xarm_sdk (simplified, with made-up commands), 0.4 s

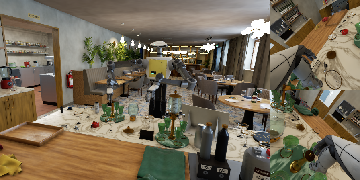R 528 -444 199, 0 0 -100, 95 32 0, 33, tips 15 26 134, 26 75 135, 7 75 135, -11 44 71. L 638 23 298, 0 0 -100, -91 42 0, 77, tips 11 -4 134, 26 -97 136, 7 -98 135, -11 -44 71. Base. Camera 2117 298 702, -94 -28 -21, -29 96 3
right.set_servo_cartesian([527.8, -444.1, 199.0, -179.8, 0.1, 108.5])
right.set_gripper_position(272)
right.move_thumb(14.5, 25.9, 133.8)
right.move_index(25.9, 75.3, 135.2)
right.move_middle(6.6, 75.3, 135.0)
right.move_ring(-10.8, 43.8, 70.8)
left.set_servo_cartesian([637.7, 23.3, 298.3, 179.8, 0.1, -115.0])
left.set_gripper_position(632)
left.move_thumb(11.0, -4.1, 133.9)
left.move_index(26.1, -97.0, 135.6)
left.move_middle(7.3, -98.0, 135.0)
left.move_ring(-10.6, -43.5, 71.3)
base.move(0.0, 0.0, 0.0)

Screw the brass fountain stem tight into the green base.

right.set_servo_cartesian([527.4, -439.7, 208.0, -179.8, 0.2, 108.5])
right.set_gripper_position(276)
right.move_thumb(14.8, 25.6, 133.4)
right.move_index(26.0, 75.1, 135.2)
right.move_middle(6.6, 74.8, 135.2)
right.move_ring(-10.8, 44.0, 70.1)
left.set_servo_cartesian([637.5, 23.4, 298.4, 179.8, 0.2, -115.0])
left.set_gripper_position(637)
left.move_thumb(11.2, -4.2, 133.9)
left.move_middle(7.3, -98.1, 135.0)
left.move_ring(-10.6, -43.2, 70.6)
base.move(0.1, -0.2, 0.0)
